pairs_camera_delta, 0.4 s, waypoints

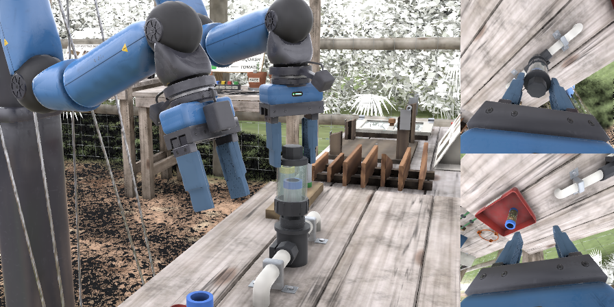R -12 53 761, 28 96 -1, 63 -17 75, 62. L 104 6 976, 4 98 20, -95 10 -29, 51. Base. Camera 402, -1 -98 -21

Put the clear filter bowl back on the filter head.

R: position x=+0 y=+0 z=+0 | L: position x=+1 y=+2 z=+1 grip=-14 | base forward=+0 left=+0 turn_left=+0.0
